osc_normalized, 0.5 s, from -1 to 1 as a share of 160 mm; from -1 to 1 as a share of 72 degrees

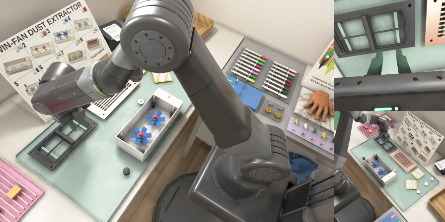R 607 144 90, 0 0 -100, -9 -100 0, 27. Base. Camera 205 380 790, 21 -54 -82, -85 -51 12

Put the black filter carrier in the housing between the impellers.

[0.213, 0.243, -0.079, 0.000, 0.002, 0.052, 0.51, 0.000, 0.000, 0.000]
